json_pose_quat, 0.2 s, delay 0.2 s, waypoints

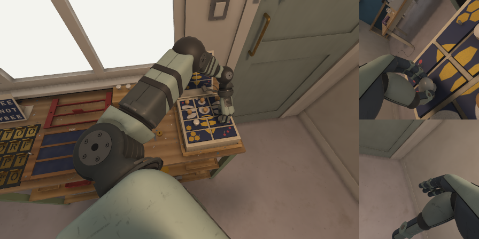R 430 -356 359, 0 0 -100, 100 0 0, 81, tips 13 -10 103, 18 89 104, 3 90 105, -11 90 102. L 509 195 102, 1 -1 -100, 49 87 -1, 22, tips 14 -22 104, 20 -56 105, 5 -56 105, -8 -36 47. Base. Head 47 58. Camera 102 51 715, 36 38 -85, 73 -69 0
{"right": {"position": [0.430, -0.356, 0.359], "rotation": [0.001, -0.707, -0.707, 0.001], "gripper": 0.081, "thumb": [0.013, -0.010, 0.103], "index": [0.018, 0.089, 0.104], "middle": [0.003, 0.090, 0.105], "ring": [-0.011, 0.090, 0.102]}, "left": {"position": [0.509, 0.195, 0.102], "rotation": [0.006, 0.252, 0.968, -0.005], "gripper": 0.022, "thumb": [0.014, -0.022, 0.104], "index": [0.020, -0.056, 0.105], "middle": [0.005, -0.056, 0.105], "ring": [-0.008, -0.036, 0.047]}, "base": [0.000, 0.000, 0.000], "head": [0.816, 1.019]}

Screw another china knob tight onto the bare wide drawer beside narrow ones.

{"right": {"position": [0.430, -0.357, 0.359]}, "left": {"position": [0.509, 0.194, 0.101], "rotation": [0.007, 0.628, 0.778, -0.006], "gripper": 0.006, "thumb": [0.014, -0.039, 0.099], "index": [0.019, -0.047, 0.103], "middle": [0.005, -0.047, 0.102]}, "head": [0.814, 1.018]}
